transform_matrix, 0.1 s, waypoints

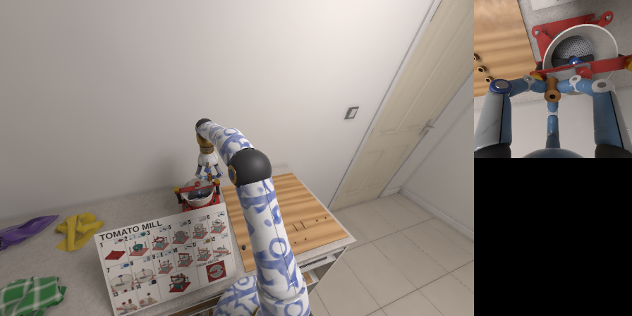R 601 83 1118, 1 3 -100, 65 76 3, 19, tips 0 -18 131, 15 7 132, -15 8 132. Base. Camera 24 125 1621, 78 -24 -57, -30 -96 0
matrix: -0.761 0.649 0.008 0.601 0.649 0.760 0.033 0.083 0.015 0.031 -0.999 1.118; gripper: 0.019; thumb: 0.000 -0.018 0.131; index: 0.015 0.007 0.132; middle: -0.015 0.008 0.132
base: 0.000 0.000 0.000

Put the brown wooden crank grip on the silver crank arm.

matrix: -0.761 0.649 0.001 0.600 0.649 0.760 0.036 0.082 0.022 0.028 -0.999 1.099; gripper: 0.004; thumb: 0.000 -0.015 0.130; index: 0.009 0.005 0.128; middle: -0.009 0.006 0.129
